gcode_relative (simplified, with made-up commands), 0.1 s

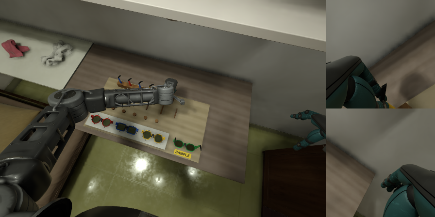R 449 -409 341, 0 0 -100, 100 0 0, 96, tips 15 -12 123, 21 106 124, 4 106 125, -13 107 122. L 591 82 119, 10 4 -99, -99 -2 -10, 0, tips 15 -38 124, 17 -53 126, 7 -43 70, -10 -41 63. Base. Head 17 69. Camera 213 17 821, 35 11 -93, 30 -96 0

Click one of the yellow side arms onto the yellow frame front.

T2 G91 G1 X-0.3 Y-0.2 Z10.8
